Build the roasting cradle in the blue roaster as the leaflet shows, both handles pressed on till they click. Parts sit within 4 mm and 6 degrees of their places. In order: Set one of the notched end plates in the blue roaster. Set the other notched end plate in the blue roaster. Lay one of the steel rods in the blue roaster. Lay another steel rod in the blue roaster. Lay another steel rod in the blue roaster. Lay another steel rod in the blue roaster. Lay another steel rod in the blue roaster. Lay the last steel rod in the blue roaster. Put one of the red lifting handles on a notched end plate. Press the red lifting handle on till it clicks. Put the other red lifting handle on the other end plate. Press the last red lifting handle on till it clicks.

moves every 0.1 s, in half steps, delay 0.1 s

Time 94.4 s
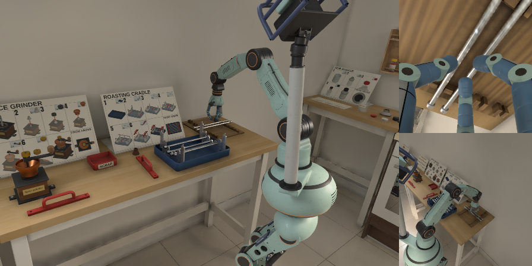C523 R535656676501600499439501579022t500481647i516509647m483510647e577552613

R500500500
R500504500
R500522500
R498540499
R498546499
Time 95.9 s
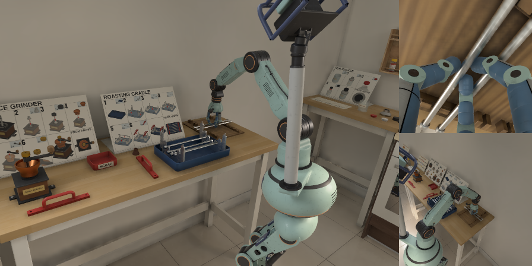C523 R535666676501600500439501579014t500484647i512508647m488508647e575555615

Rm503497499
Rt500505498i495497498m504497498
Rt500509497i491494496m507495496
Rt500510496i490494495m508494495
R500496500i493494496
R500480500t500509496i496495497m505494496
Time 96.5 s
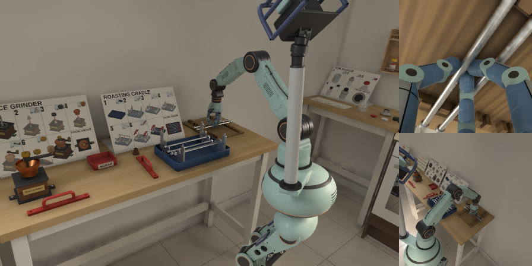C523 R535666676501600500439501579007t500485647i508506645m493506646e575556615

R499462497m504493496
R492444488i497494498
R483434475
R471432452i494495496m506495496
R461436432
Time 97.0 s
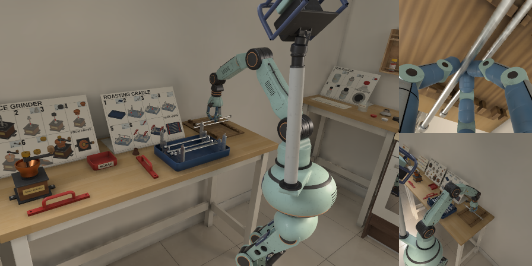C523 R533654673500600500439500580006t500484647i507506645m493506645e577550610

R455442420
R452452417
R449460413
R448462411
R447468413
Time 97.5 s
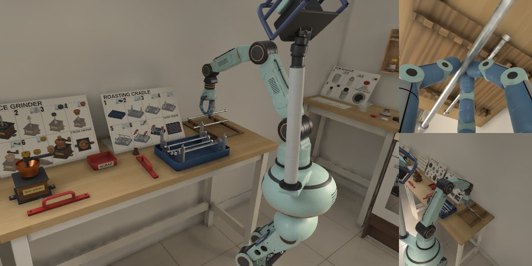C523 R520640652501600500439500579006t500485647i507506645m494506645e577541596

R446472410
R445476407
R445480407
R444486405
R443490407498502499500
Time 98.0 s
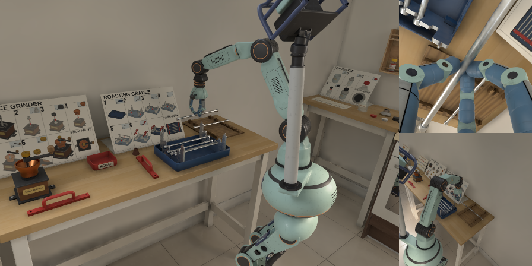C523 R506632627501600500439500579006t500485647i507506645m494506645e575538585

R444500409
R449512413
R463524435
R478530462
R490522484
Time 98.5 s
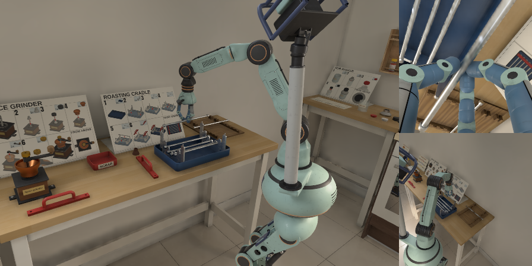C523 R493634603502600500440501580006t500485647i507506645m494506645e569540579

R497508497
hold
hold
R503510499498500504500
R503524497496498505500
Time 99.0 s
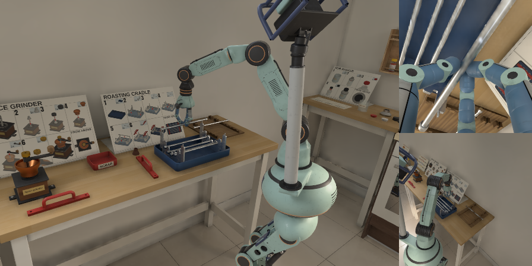C523 R491637601502600500440501580006t500485647i507506645m494506645e567541578

R503528497496498505500
R501526498
R501526498
R500526500
R499526502
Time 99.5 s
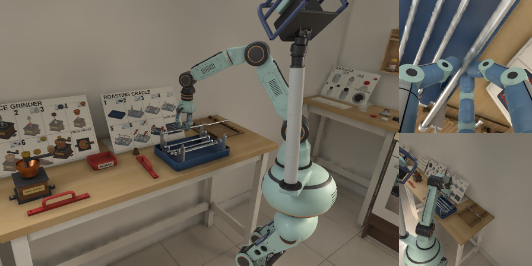C523 R492644601499600498439501580006t500485647i507506645m494506645e567541579

R499526502
R499520502
R500514500
R500514500
R498516499
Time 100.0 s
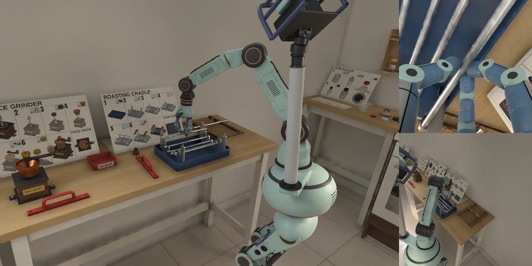C523 R492650601499600498439501579006t500485647i507506645m494506645e564543580

R500514500
R500510500
hold
hold
R500502500t500506497i496496497m504496497
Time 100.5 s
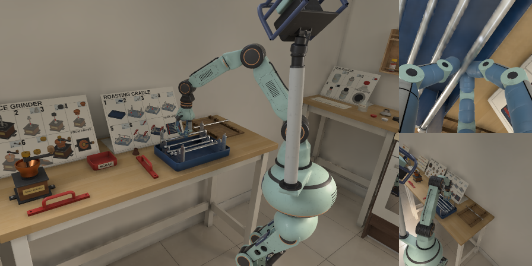C523 R492653601499600498439501579006t500485647i507506645m494506645e563544581

Rt500502499i499499499m501499499
Rt500499500i501501500m499501500
Rt500497500i503502500m497502500
Rt500495500i504502500m496502500
hold
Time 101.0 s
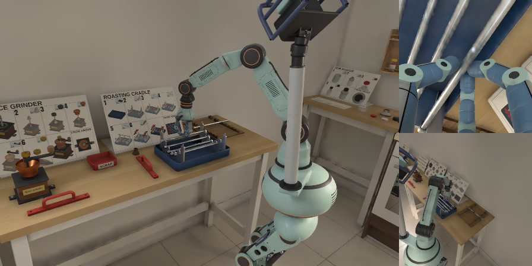C523 R492653601499600498439501579009t500483647i508507645m493507645e563544581

Rt500499500i504501501m495502501
Rt500501500i505501501m495501501
R500496500i505501502m495501501
R500476500
R501454503m498500501
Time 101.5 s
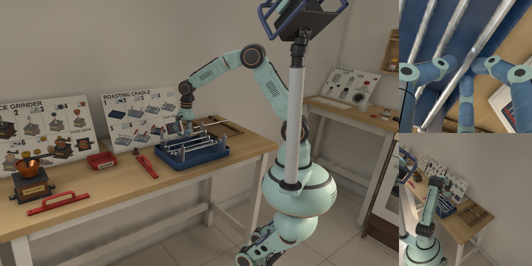C523 R492653601499600498439501579019t500480647i514509645m486509646e563544581

R508432512
R514422528i501500500m499500500
R528432554
R538450581501500498500
R545474595
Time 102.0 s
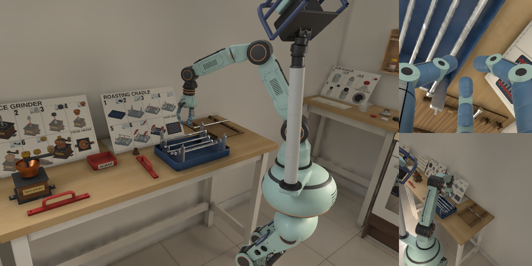C523 R495636607498600498439501579022t500481647i516509646m484509646e571539581

R546496597
R548512598
R548520598
R546526597503500499500
R545530595
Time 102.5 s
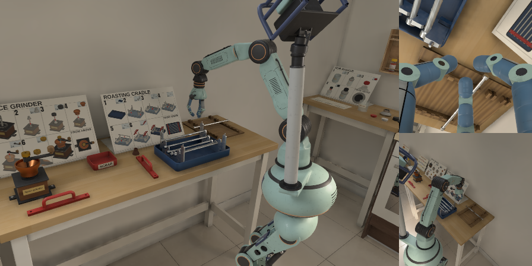C523 R507635634499600497439502579022t500481647i516509646m484510646e574540590

R547534596503500497500
R547538596
R545540595
R544542592
R544544588
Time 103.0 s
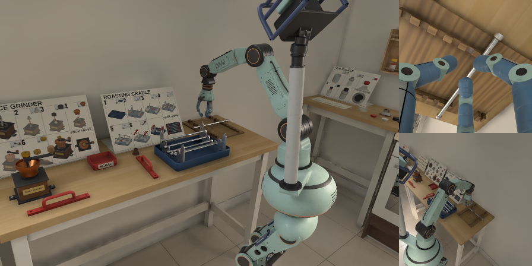C523 R520645660500600498439501579022t500481647i516509646m484510646e574547603

R541542584503500499500
R532536569
R524528550
R513514525
R505504509
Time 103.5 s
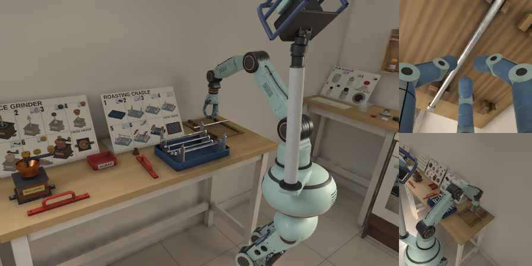C523 R529655681500600498439501579022t500481647i516509646m484510646e574557616

hold
hold
R498522499
R498544499
R498550499
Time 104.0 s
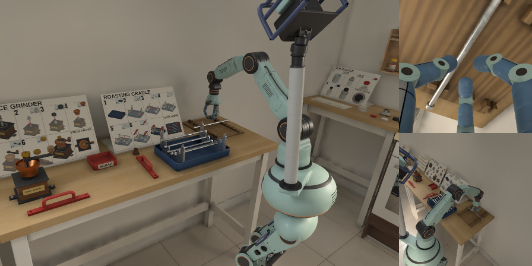C523 R530657682500600499439501579022t500481647i516509646m484510646e574558617

R500538500
R501522498
hold
R500500500
hold
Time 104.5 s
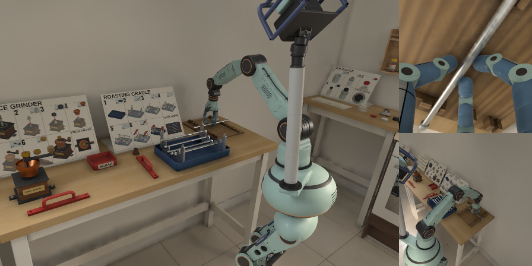C523 R530666682500600499439501579022t500481647i516509646m484510646e572561619

Rt500506500i496498500m503498500
hold
Rt500506500i496498500m504498500
Rt500500499i496497500m504498500
Rt500500499i496497500m499500500
Rt500505498i496497498m502497498
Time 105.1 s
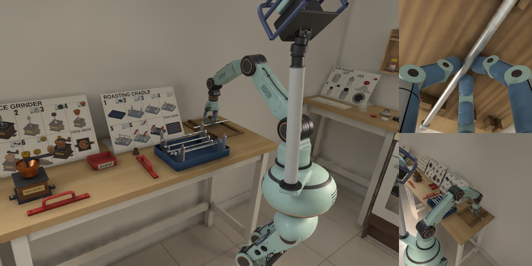C523 R530666682500600499439501579014t500484647i512508647m487508647e572561619

Rt500510496i494496495m506495496
Rt500511496i493495495m509494496
R500496500i495494496
R500482500m505495497
R500464500i498493498m502494498
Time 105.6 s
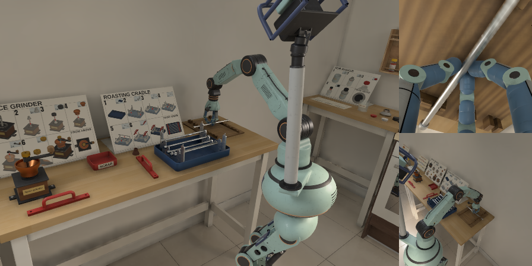C523 R530665682500600499439501579008t500486647i508507645m492507645e572561619

R500446496i495495497m504495497
R499432488
R495420472
R493416453
R490424434
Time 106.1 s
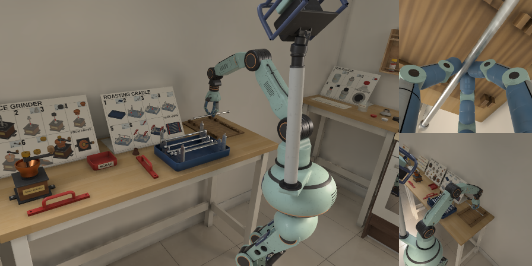C523 R529648677500600499439500580007t500486647i507508645m492507645e575553613

R487436422
R486450410
R485462406
R485472401
R484478399
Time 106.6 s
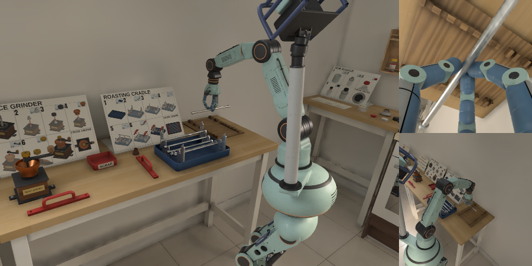C523 R526633654500600500439500579007t500486647i507507645m492507645e580540596

R483484396
R483490396
R483496396
R483500396
R484502399
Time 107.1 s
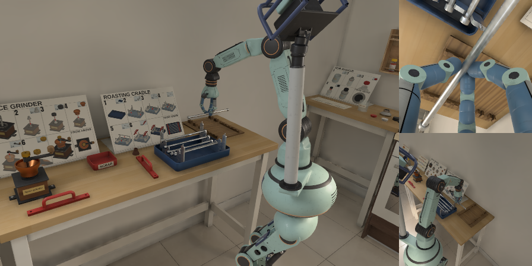C523 R522630626501600500439500579007t500486647i507507645m492507645e586532582

R484504399
R483508396
R482510398i497494497m503495497
R484512399
R484514399
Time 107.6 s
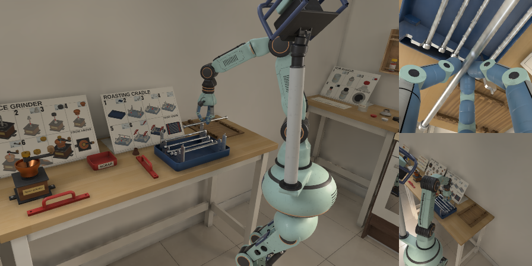C523 R518632598501600500439500579007t500486647i507507644m493507644e590529573

R484514399
R484516405
R487514422
R491512441
R496506470
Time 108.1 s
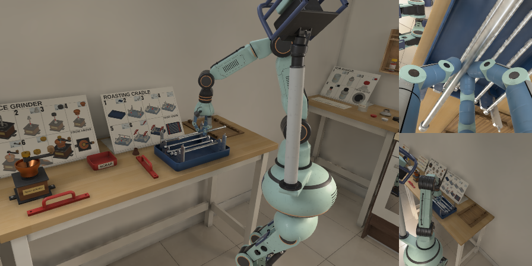C523 R514636573501600501439500579007t500486647i507507644m493507644e589529568

R497502492498502499500
hold
hold
R502512501499498502500
R502524501
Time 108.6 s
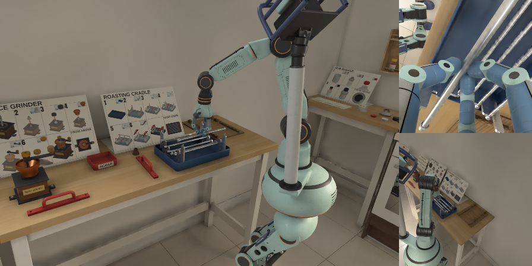C523 R514637571501600500440501580007t500486647i507507644m493507644e588529568

R502528501
R502528501
R500526500
R501524498
R501524498
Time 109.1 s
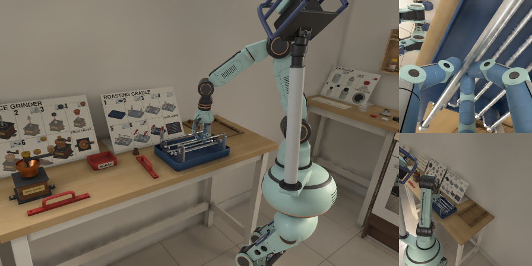C523 R514644571500600500439501579007t500486647i507507644m493507644e585530568

R501524498
R502520501
R500516500
R500514500
R501514498
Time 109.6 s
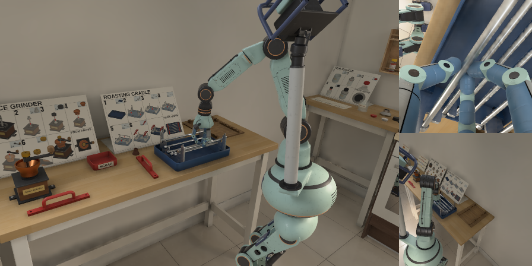C523 R514650571500600500439501579007t500486647i507507644m493507644e581532568

R500512500
R500510500
hold
hold
hold
Rt500507496i498496498m502496498
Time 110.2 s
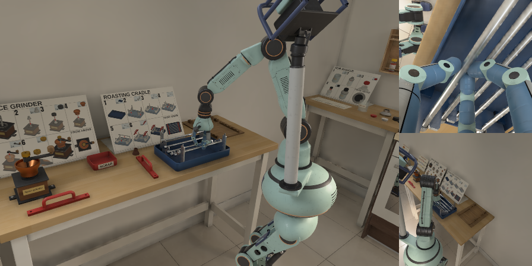C523 R514653571500600500439500579007t500486647i507507644m493507644e580532569

Rt500501498i504499500m496499500
Rt500494499i511503502m490503502
Rt500492500i513504503m488504503
R500500500t500492500i512504502m488504502
Ri506503501m494503501
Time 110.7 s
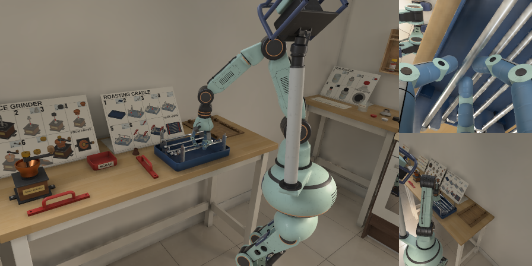C523 R514653571500600500439500579023t500480646i517510646m483510646e580532569

Rt500498500i502501500m498501500
hold
R500488500t500501500
R498468499
R487460494500490500500
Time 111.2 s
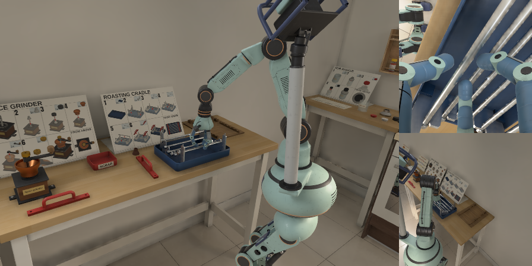C523 R514651571500600500439501579031t500477646i520512647m480512646e580532569

R468468488500478500500
R452478480498470499500
R444486477500464500500
R444488479500462500500
R444490479500462500500
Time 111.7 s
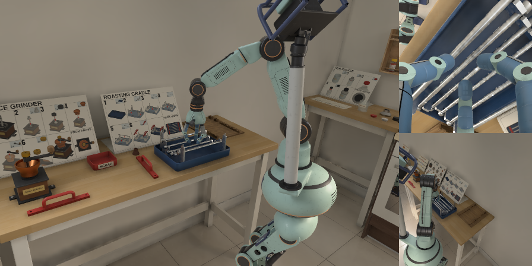C523 R504644566501600500421501562030t500477646i520512647m480512646e578533567

R444494477500462500500
R444496477500464500500
R444496477499464502500
R444496477499462502500
R445498480500462500500
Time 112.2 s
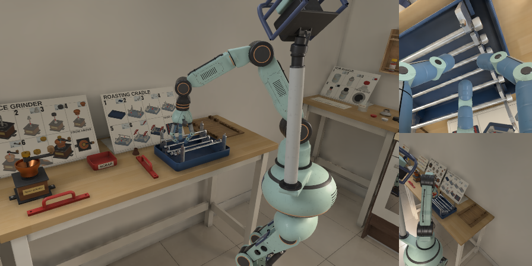C523 R488642560501600499405501530030t500477646i520512647m480512646e566539565

R444498479500462500500
R444500477501464503500
R444500477501464503500
R444500477500462500500
R443502476500462500500
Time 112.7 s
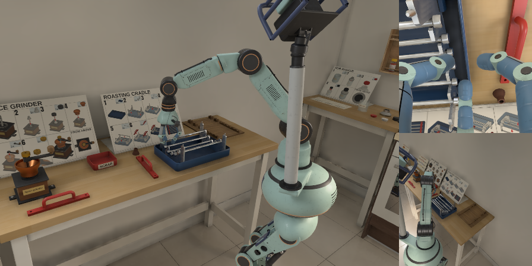C523 R473641554501600500400501495030t500477646i520512647m480512646e555548562

R444504479499464502500
R445506480499462502500
R446508478500462500500
R444510477502464501500
R454514481501470503500
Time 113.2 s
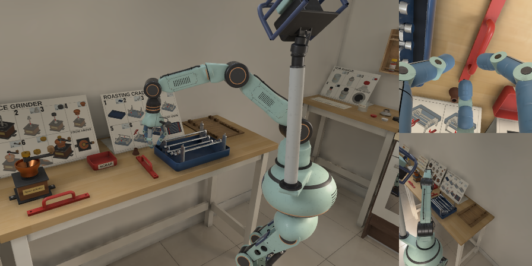C523 R458643548502600500409502460030t500477646i520512647m480512646e543561558

R465520486499476502500
R477516492499484502500
R491508496
R498502499
R500500500500500500500
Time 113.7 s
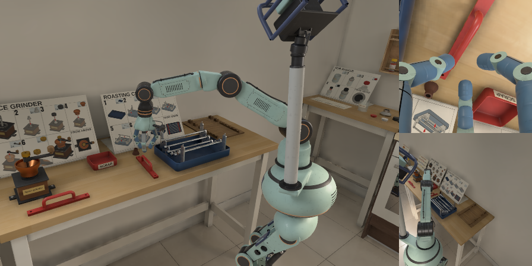C523 R451646545501600500416501446030t500477646i520512647m480512646e536571556

hold
hold
R498520499
R498542499
R498552499
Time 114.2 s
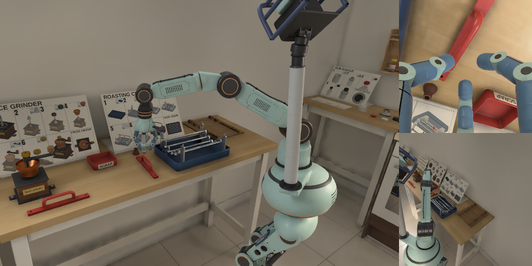C523 R451649545501600500416501445030t500477646i520512647m480512646e535572555

R500550500
R500544500
R500534500
R500520500
hold
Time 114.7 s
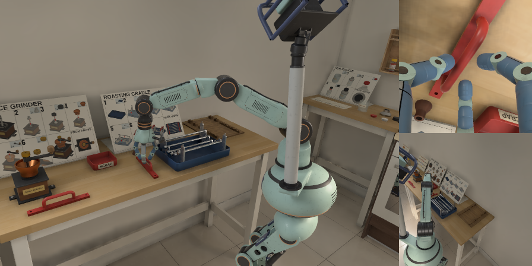C523 R450661545501600500416501446030t500477646i520512647m480512646e533576555

hold
hold
Rt500505500i495498500m504498500
hold
Rt500505500i495498500m504498500
Rt500499500i495497500m504498500
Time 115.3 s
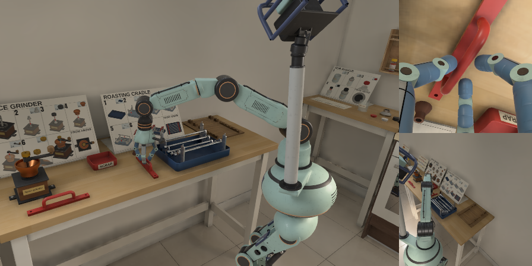C523 R450661545501600500416501446023t500481647i517510647m483510646e533576555

Ri496497500m504498500
Ri496497500m504498500
Ri495497500m504498500
Ri495497500m504497500
Ri495497500m504497500
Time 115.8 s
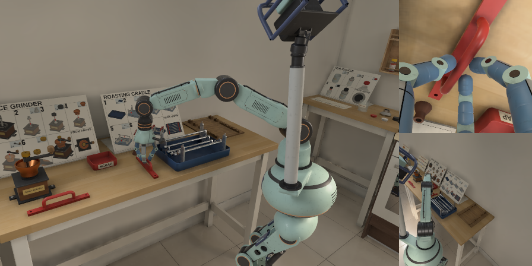C523 R450661545501600500416501446016t500479647i511506647m488507647e533576555

Ri495497499m504497500
Ri494496499m505497500
Rm505497500
Rt500502499i498498499m502499499
Rt500506498i494496496m506497496
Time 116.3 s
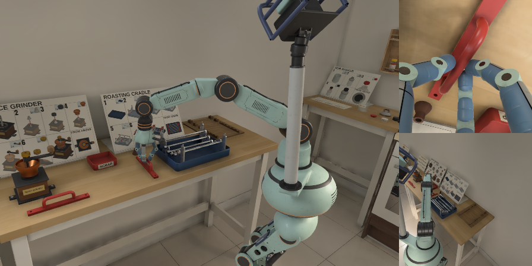C523 R450661545501600500416501446009t500478647i506504648m492504648e533576555

Rt500510496i489493492m511494492
Rt500512495i486492490m513492491
R501490503
R503472503t500512495i487492491m513493492
R514450508
R527434519500498500500
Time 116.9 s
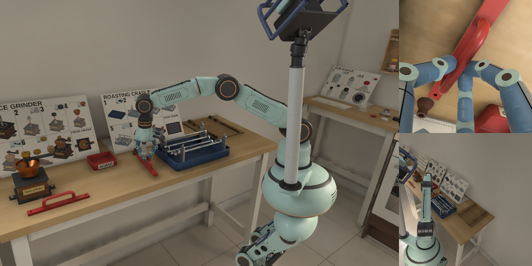C523 R451658545501600500416501446006t500480646i505504646m493504646e534575556

R540426529500496500500
R548424535500496500500
R553422539501496498500
R556424541501496498500
R556428541498496499500
